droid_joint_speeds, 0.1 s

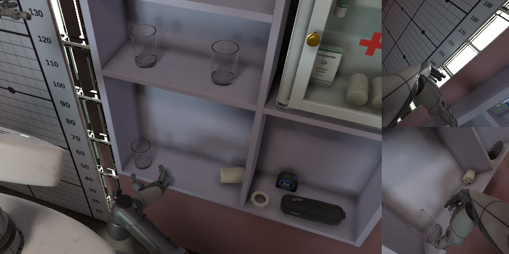R joints 25 7 -60 89 128 72 -17, 609 87 57, 80 54 -26, 56 -83 0, 82, tips 11 2 134, 25 100 136, 6 100 135, -12 101 131. L joints 40 65 27 131 -124 94 -64, 533 324 670, 78 -60 -19, -61 -79 2, 104, tips 9 10 133, 25 -112 135, 7 -113 135, -11 -113 131. Torso joints 841. Camera -70 -312 1048, 67 24 -70, 34 -94 1

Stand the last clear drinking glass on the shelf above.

[0.13, -0.19, 0.07, -0.35, 0.00, -0.11, 0.07, 0.21, 0.000, 0.000, 0.000, 0.000, 0.000, 0.000, 0.000, 0.000, 0.000, 0.000, 0.000, 0.000, -0.01, 0.00, 0.00, -0.01, 0.00, -0.01, -0.01, 0.00, 0.000, 0.000, 0.000, 0.000, 0.000, 0.000, 0.000, 0.000, 0.000, 0.000, 0.000, 0.000, 0.000]
